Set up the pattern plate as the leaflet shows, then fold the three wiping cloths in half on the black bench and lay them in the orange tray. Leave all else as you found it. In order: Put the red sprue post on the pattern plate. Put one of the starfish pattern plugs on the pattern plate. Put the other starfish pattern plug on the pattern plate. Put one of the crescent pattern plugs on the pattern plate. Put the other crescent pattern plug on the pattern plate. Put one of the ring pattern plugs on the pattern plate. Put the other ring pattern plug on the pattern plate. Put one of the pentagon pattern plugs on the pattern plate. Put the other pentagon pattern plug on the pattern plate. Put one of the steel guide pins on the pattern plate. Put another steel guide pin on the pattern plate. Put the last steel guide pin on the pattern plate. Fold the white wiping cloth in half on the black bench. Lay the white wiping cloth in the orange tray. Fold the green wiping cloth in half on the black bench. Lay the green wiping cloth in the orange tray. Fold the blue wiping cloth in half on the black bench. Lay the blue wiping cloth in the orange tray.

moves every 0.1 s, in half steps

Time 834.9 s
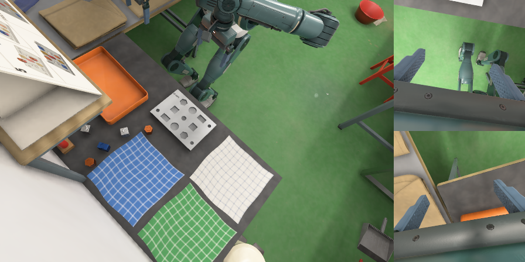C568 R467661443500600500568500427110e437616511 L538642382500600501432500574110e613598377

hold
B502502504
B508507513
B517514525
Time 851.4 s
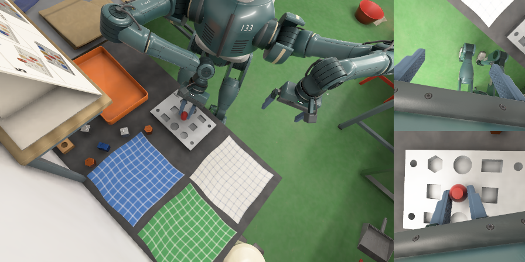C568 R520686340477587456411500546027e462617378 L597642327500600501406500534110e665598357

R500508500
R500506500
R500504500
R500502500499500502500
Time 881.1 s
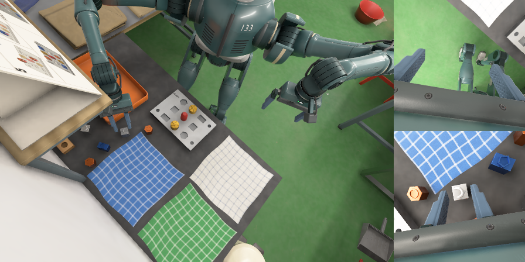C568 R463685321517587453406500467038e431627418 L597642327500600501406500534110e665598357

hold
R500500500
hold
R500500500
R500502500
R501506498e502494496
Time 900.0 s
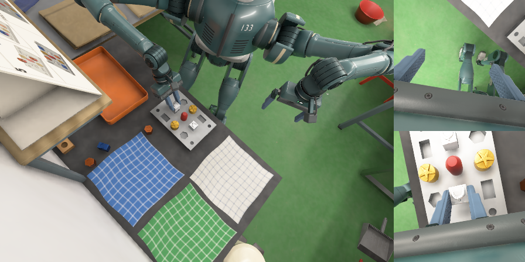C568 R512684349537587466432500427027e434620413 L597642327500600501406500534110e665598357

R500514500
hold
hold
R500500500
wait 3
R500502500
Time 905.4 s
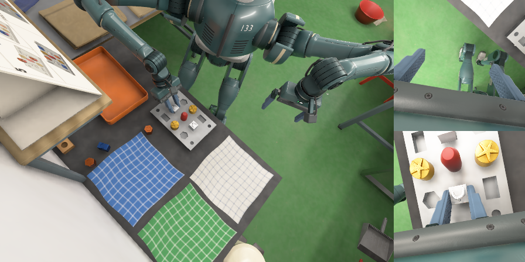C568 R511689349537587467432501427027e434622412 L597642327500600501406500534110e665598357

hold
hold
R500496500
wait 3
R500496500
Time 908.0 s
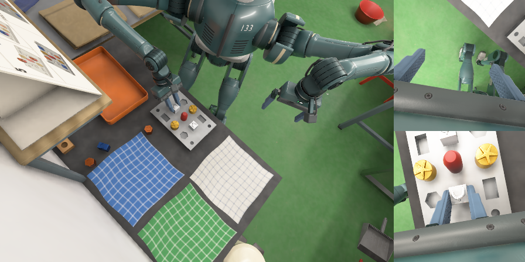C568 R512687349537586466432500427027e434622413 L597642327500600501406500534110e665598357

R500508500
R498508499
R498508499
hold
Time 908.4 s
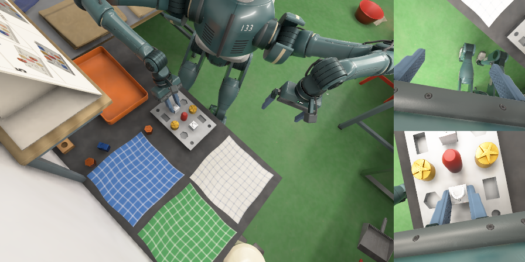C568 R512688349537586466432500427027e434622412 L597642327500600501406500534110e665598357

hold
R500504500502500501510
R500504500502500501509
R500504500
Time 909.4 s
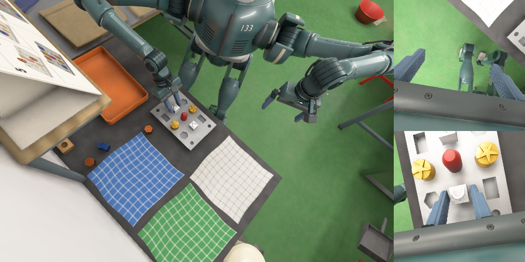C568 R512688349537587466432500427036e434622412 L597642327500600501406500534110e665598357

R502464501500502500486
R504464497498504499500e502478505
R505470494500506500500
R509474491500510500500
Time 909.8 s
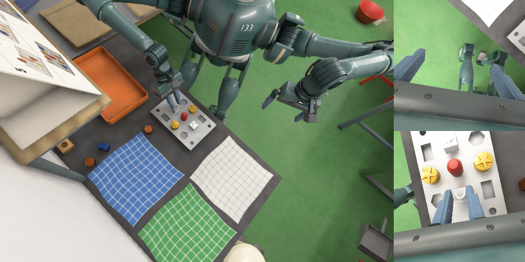C568 R512680348536587465430500429022e435618413 L597642327500600501406500534110e665598357

R511478488500514500478
R515486483500514500500
R520494479500514500500
R523500478500514500500
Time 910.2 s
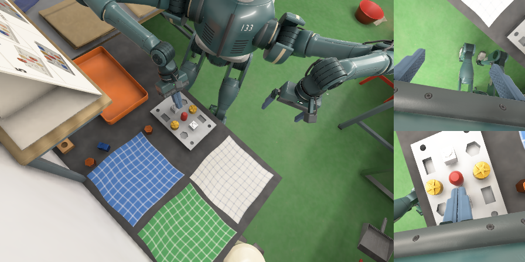C568 R516677345532587461423500436000e438615408 L597642327500600501406500534110e665598357

R524500479500514500500
R524500479500512500500
R522502480498510499500
R514502485498508499500
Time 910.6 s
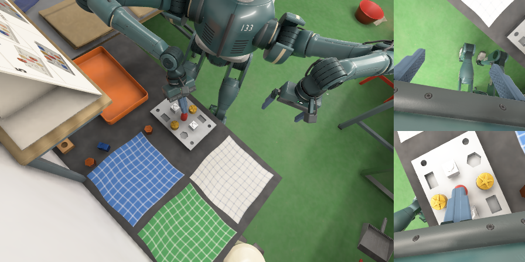C568 R521677340528587458417500444000e442613400 L597642327500600501406500534110e665598357

R509500491500506500500
R505500496
R501500498
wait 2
R500502500
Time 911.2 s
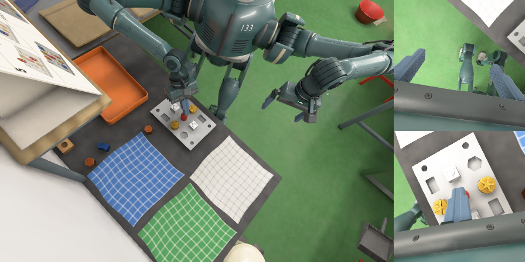C568 R522677339527587458416500446000e444613398 L597642327500600501406500534110e665598357

R498506499
R498510499
R498510499e500498500
R500510500
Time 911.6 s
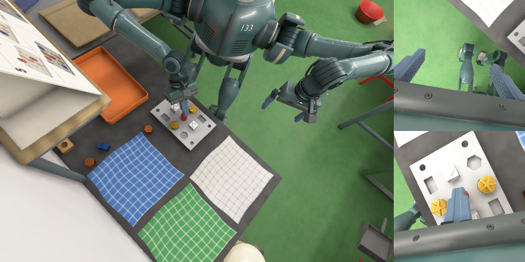C568 R522679339527587458416500446000e444613398 L597642327500600501406500534110e665598357

R500508500
R500512500
R500516500
R500518500
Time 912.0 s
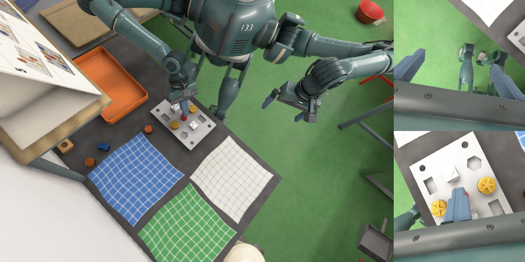C568 R522679338527586457416499446000e444613398 L597642327500600501406500534110e665598357

R499520502
R499522502
hold
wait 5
R497518501
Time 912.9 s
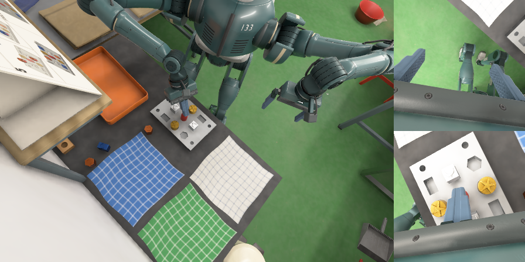C568 R522679338527586456416499446000e444614398 L597642327500600501406500534110e665598357

R498512499
R498500499
R494488495
R481484477
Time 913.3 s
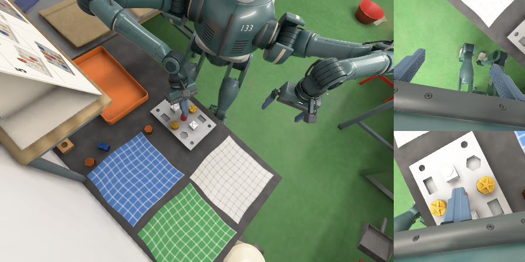C568 R521678338527587458416500446000e444613399 L597642327500600501406500533110e665598357

R465490464
R460502459
R466510465
R481518479e498506499
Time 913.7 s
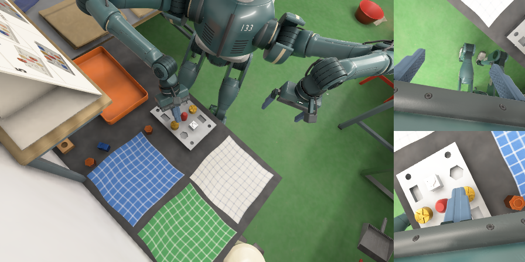C568 R514678330527587458416500446000e442615400 L597642327500600501406500534110e665598357

R492526494
R498524499
R500522500
R500516500
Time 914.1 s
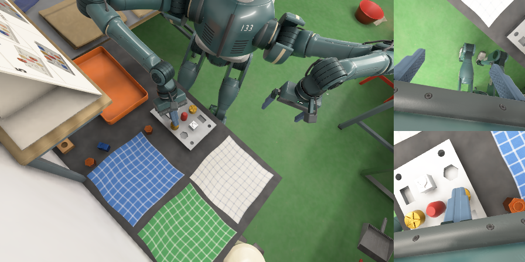C568 R513683329527587458416500446000e442617399 L597642327500600501406500534110e665598357

R500512500
R500510500
R500510500
R500514500
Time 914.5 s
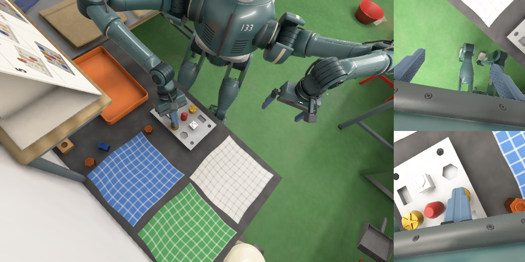C568 R513684329527586457416500446000e442618399 L597642327500600501406500534110e665598357

R500518500
R500520500
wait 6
R500516500
R500510500
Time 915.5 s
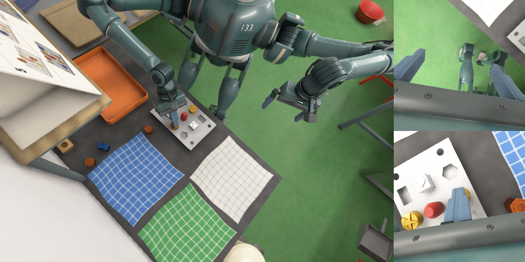C568 R513684329527586457416499446000e442618399 L597642327500600501406500534110e665598357

R500498500
R500486500
R501472498
R502466501
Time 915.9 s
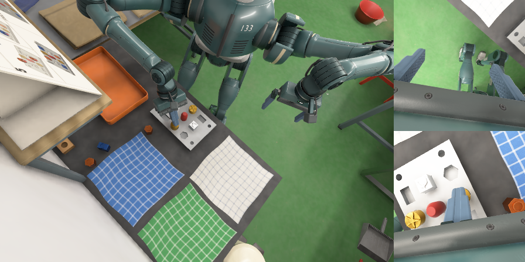C568 R513681329527587458416500446000e442617399 L597642327500600501406500534110e665598357

R507468508
R516474517e504478505
R529486531
R542496542
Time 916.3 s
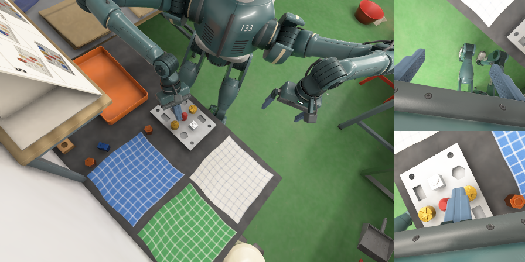C568 R516676333527587458416500446000e443613400 L597642327500600501406500534110e665598357

R545500548
R545500548
R544500545
R542504544e518484482
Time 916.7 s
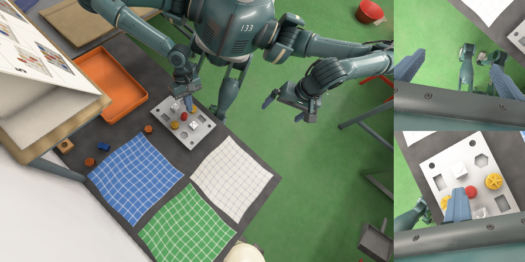C568 R526676343527587457416499446000e445610398 L597642327500600501406500534110e665598357

R532512534
R519520519
R509526509
R503526504
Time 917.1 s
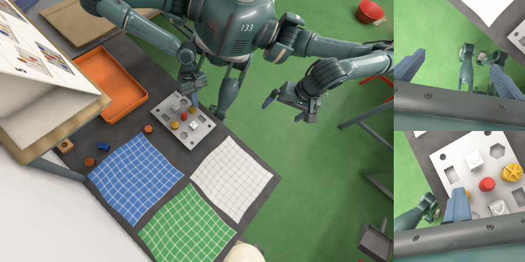C568 R531680348527587458416500446000e448610394 L597642327500600501406500534110e665598357

R500524500
R498520499
R498516499
R500510500
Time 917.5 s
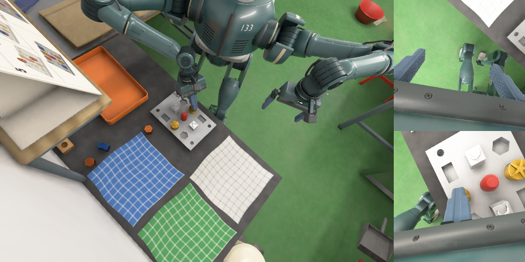C568 R531684348527587458416500446000e448613393 L597642327500600501406500534110e665598357

R500508500
R500510500
R500514500
R500518500
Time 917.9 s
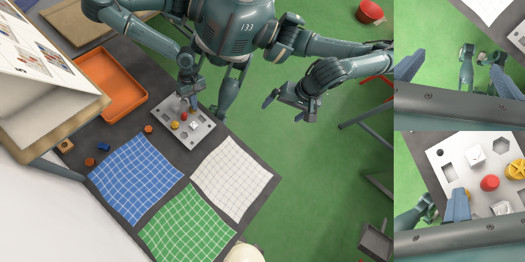C568 R531684348527586457416499446000e447614393 L597642327500600501406500534110e665598357

hold
R500520500
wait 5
R500516500
R500510500
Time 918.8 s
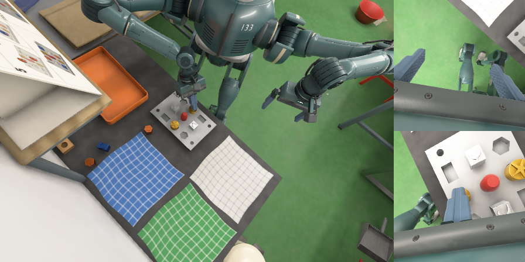C568 R531684348527586457416499446000e447614393 L597642327500600501406500534110e665598357

R500498500e504490500
R500484500e504482505
R501470498e500480509
R500466496e500480509
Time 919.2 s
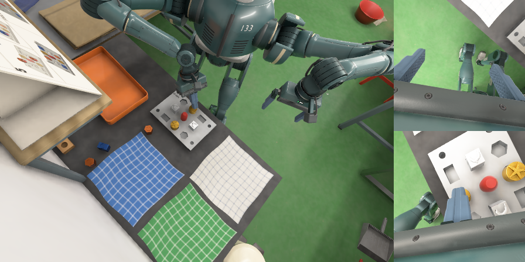C568 R531680348527587458416500446000e448611394 L597642327500600501406500534110e665598357

R499474479e504486502
R500482460e508492493
R502492445e513500484
R501498437e515506479
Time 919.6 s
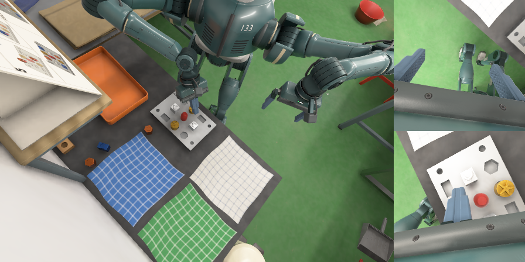C568 R531677338527587458416500446000e450609392 L597642327500600501406500534110e665598357

R500506444e516510477
R500512453e513510480
R499520472
R501524489
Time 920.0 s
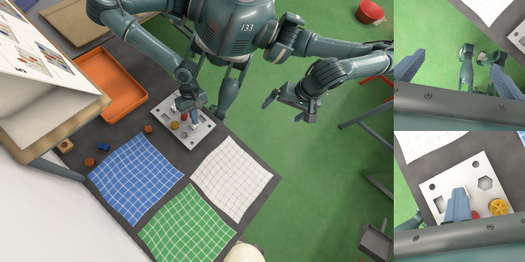C568 R531680330527587458416500446000e453612388 L597642327500600501406500534110e665598357

R501524498
R500520500
R500516500
R500512500
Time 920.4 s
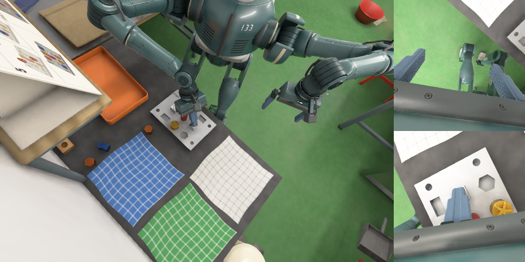C568 R531684330527587458416500446000e453614387 L597642327500600501406500534110e665598357

R498510499
R499512502
R499516502
R499516502
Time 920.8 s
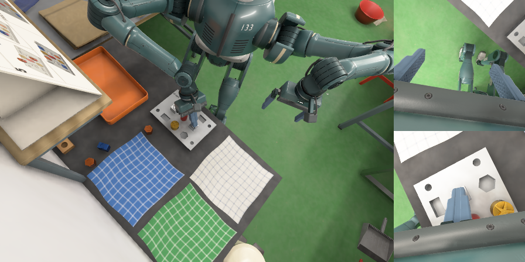C568 R531685330527586457416500446000e453615387 L597642327500600501406500534110e665598357

R497516501
R497518501
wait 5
R497514501
R497508501
R497496501
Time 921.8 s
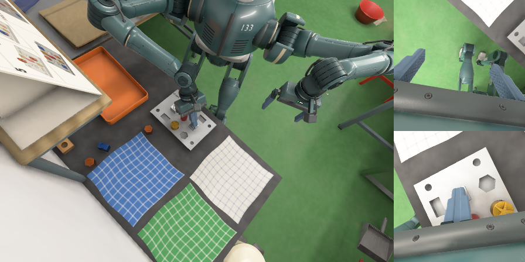C568 R531684330527586457416500446000e452615387 L597642327500600501406500533110e665598357

R499482502
R500468500
R499466502e499478511
R493468505e494478515
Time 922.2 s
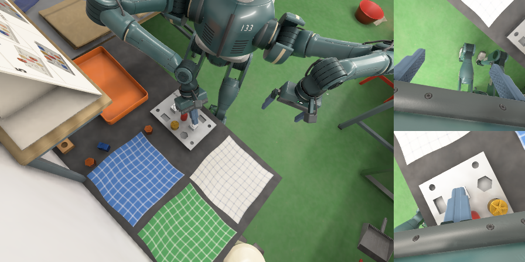C568 R531678330527587458416500446000e452612388 L597642327500600501406500534110e665598357

R486474515e486484522
R470484527
R457496541
R452500545
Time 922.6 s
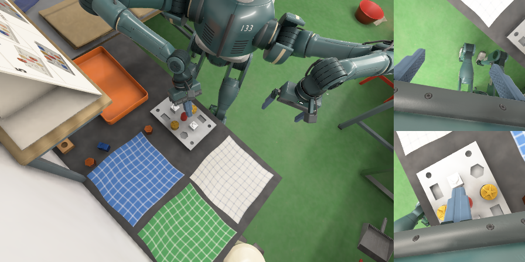C568 R523675337527587458416500446000e447610396 L597642327500600501406500534110e665598357

R452502545
R452502545
R453502543e463508562
R466512532e478508543
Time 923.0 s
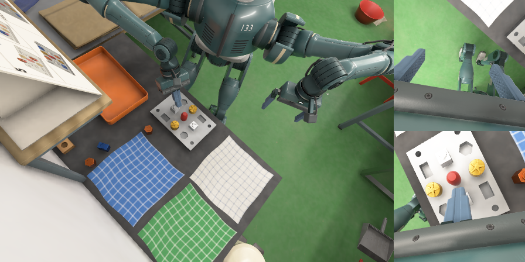C568 R513676347527586457416500446000e437613409 L597642327500600501406500534110e665598357

R480522517
R492528507
R497526501
R500524500
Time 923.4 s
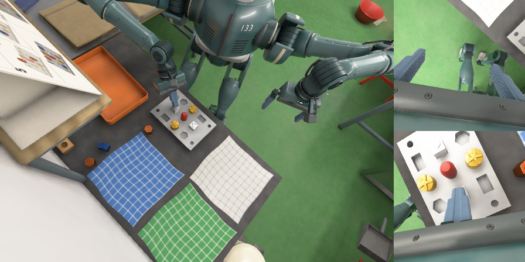C568 R511681348527586458416500446000e436616412 L597642327500600501406500534110e665598357

R500522500
R500516500
R500512500
R500512500
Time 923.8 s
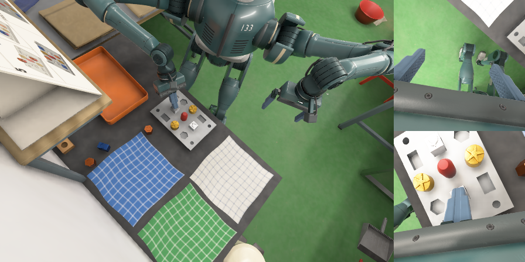C568 R511684348527586457416500446000e435618411 L597642327500600501406500534110e665598357

R500514500
R500514500
R500516500
R498518499
hold
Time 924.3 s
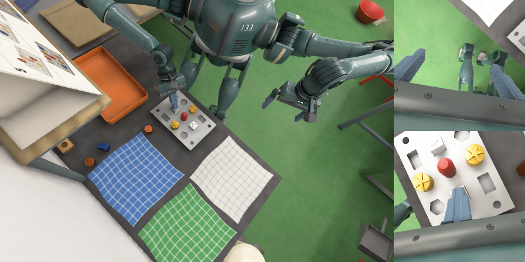C568 R512684348527586457416499446000e435618411 L597642327500600501406500534110e665598357

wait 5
R498512499
R498506499504502500500
R498490499503506499500
R496476498502508501510e504480502
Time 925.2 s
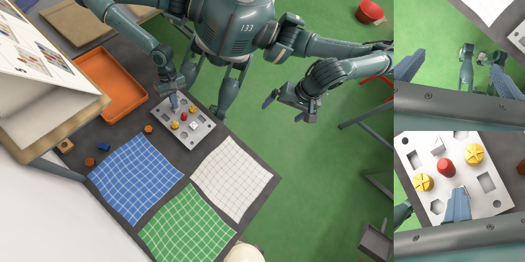C568 R511684348527586457415501448000e435618411 L597642327500600501406500533110e665598357

R491472491499518502508e504478500
R483482485500528500512e507486495
R479494480500532500500
R478500477500534500509
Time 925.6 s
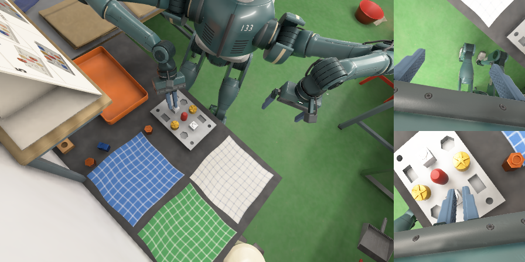C568 R508680345518587453407500464012e437614410 L597642327500600501406500534110e665598357

R480502478500534500500
R479502480500534500506
R479502480500534500500
R477502479500534500506e512492481
